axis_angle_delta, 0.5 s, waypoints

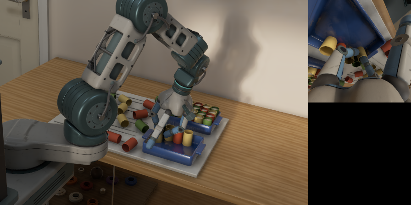R 439 -251 62, 2 27 -96, 1 96 27, 10, tips 0 -15 157, 123 0 139, 0 14 157, -123 0 139. Base. Camera -736 -620 764, 85 29 -44, 37 -93 9

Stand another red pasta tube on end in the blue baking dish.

position: 2.3 1.6 3.5; rotation: -1.00 0.03 -0.09 6.0; gripper: 3.1; thumb: 0.0 -1.1 0.0; index: 0.1 0.0 0.0; middle: 0.0 1.1 0.0; ring: 0.0 0.0 -0.1
base: 0.0 0.0 0.0
